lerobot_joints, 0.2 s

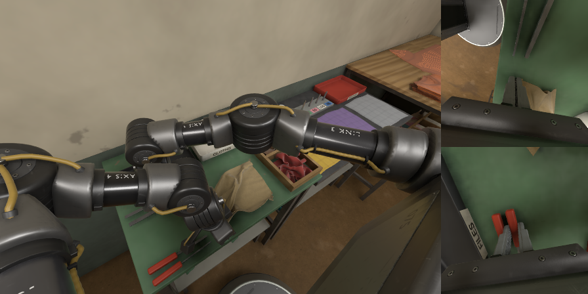R joints 84 -23 -101 44 -83 1 72, 521 101 17, 0 -6 -100, -100 7 -1, 15. L joints 93 11 -113 126 -52 -18 107, 356 17 28, 0 -31 -95, 100 -3 1, 2. Torso joints 754. Base. Camera 198 175 615, 52 -43 -74, -60 -80 5
{"right_j1.pos": 84.3, "right_j2.pos": -23.2, "right_j3.pos": -100.6, "right_j4.pos": 44.3, "right_j5.pos": -83.4, "right_j6.pos": 0.9, "right_j7.pos": 71.9, "right_grip.pos": 14, "left_j1.pos": 92.6, "left_j2.pos": 10.9, "left_j3.pos": -113.5, "left_j4.pos": 126.0, "left_j5.pos": -52.3, "left_j6.pos": -17.5, "left_j7.pos": 106.5, "left_grip.pos": 2, "t1.pos": 753.7, "forward.pos": 0.0, "left.pos": 0.0, "turn_left.pos": 0.0}

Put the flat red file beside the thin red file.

{"right_j1.pos": 84.3, "right_j2.pos": -23.6, "right_j3.pos": -101.0, "right_j4.pos": 43.7, "right_j5.pos": -83.6, "right_j6.pos": 1.1, "right_j7.pos": 71.8, "right_grip.pos": 10, "left_j1.pos": 92.7, "left_j2.pos": 10.9, "left_j3.pos": -113.5, "left_j4.pos": 126.0, "left_j5.pos": -52.3, "left_j6.pos": -17.5, "left_j7.pos": 106.5, "left_grip.pos": 3, "t1.pos": 753.7, "forward.pos": 0.1, "left.pos": 0.0, "turn_left.pos": 0.0}
